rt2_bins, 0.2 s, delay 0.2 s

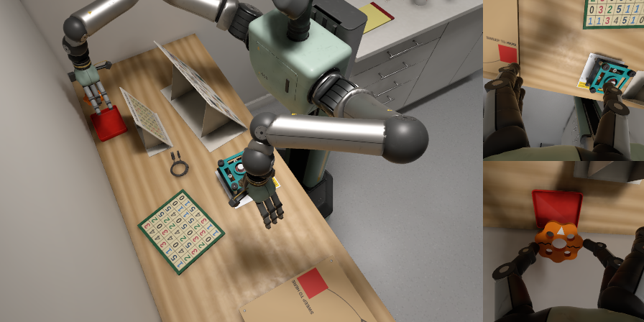R 630 -479 199, 14 1 -99, 2 100 1, 70, tips 0 -49 145, 23 103 128, 0 39 146, -23 104 128. L 440 281 276, 0 0 -100, 0 -100 0, 126, tips 0 76 145, 23 -74 147, 0 -74 147, -23 -74 147. Base. Camera 713 614 1222, -29 -43 -86, -79 61 -4

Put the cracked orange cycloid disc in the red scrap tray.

0 128 124 93 128 128 128 144 128 128 128 128 128 128 128 128 128 128 128 128 128 128 128 128 128 128 0 128 128 128 128 128 128 128 128 128 128 128 128 128 128 128
